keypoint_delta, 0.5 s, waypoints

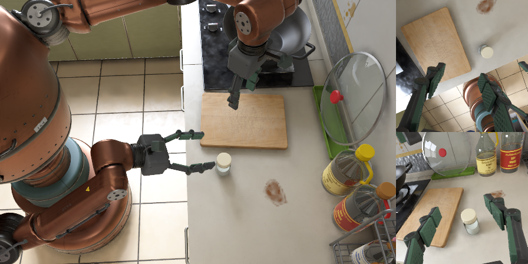R 12 877 428, 87 41 28, 30 0 -95, 85. L 118 759 539, 0 100 0, -63 0 -77, 67. Camera 1071, 0 87 49, 100 0 0

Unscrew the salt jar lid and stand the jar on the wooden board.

R500629499 L502629499497499501497500501
